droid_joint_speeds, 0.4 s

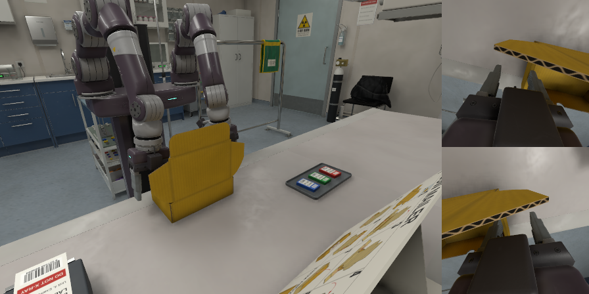R joints -4 48 19 86 -18 25 18, 500 -184 83, 5 -13 -99, 3 -99 13, 60. L joints -17 50 19 82 -15 30 32, 493 84 83, 5 12 -99, 3 -99 -12, 59. Torso joints 707. Base. Camera 1037 -339 428, -74 55 -39, 60 80 -3

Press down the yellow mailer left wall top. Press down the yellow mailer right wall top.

[0.01, -0.12, -0.01, 0.07, 0.03, 0.05, -0.04, 0.36, 0.01, -0.12, 0.00, 0.09, 0.01, 0.03, -0.03, 0.37, -0.002, 0.000, 0.000, 0.000]
